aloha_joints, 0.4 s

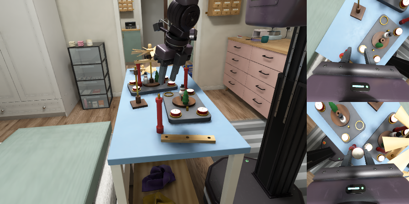R joints 96 70 -104 134 -67 -7 96, 399 -189 1010, 14 21 -97, 83 -56 0, 37. L joints 101 46 -114 110 -52 0 93, 515 111 996, 17 -30 -94, -86 -51 1, 40. Torso joints 819. Base. Camera 595 684 1193, -5 -90 -44, -100 7 -4
[1.767, 0.802, -1.983, 1.919, -0.907, 0.000, 1.629, 0.36, 1.683, 1.214, -1.817, 2.336, -1.169, -0.125, 1.677, 0.34, 0.819, 0.000, 0.000, 0.000]

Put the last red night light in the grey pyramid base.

[1.813, 0.872, -2.033, 1.812, -0.901, 0.106, 1.480, 0.36, 1.712, 1.010, -1.802, 2.277, -1.206, -0.181, 2.120, 0.30, 0.816, 0.000, 0.000, 0.000]
